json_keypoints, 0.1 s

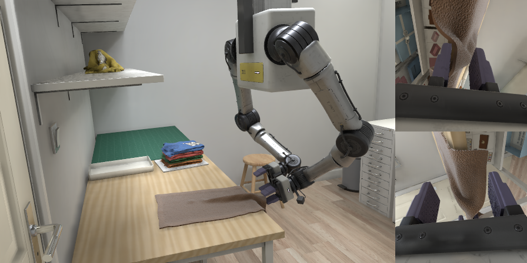R 8 -112 21, 95 0 -32, -32 0 -95, 70. L 49 33 14, 95 -1 -31, 31 0 95, 28. Base. Camera 608 1152 576, -24 -95 -22, -96 26 -6
{"right": {"points": [-106.0, -112.0, 60.3, 22.0, -112.5, 63.9, -7.0, -112.4, -21.0]}, "left": {"points": [-64.8, 33.7, 50.7, 56.8, 32.5, 36.5, 42.0, 32.8, -9.1]}, "base": [0.0, 0.0, 0.000]}

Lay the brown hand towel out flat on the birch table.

{"right": {"points": [-106.2, -113.0, 62.3, 21.2, -113.5, 64.0, -6.5, -113.4, -17.1]}, "left": {"points": [-73.8, 34.3, 50.7, 48.4, 33.2, 38.4, 32.3, 33.4, -11.0]}}
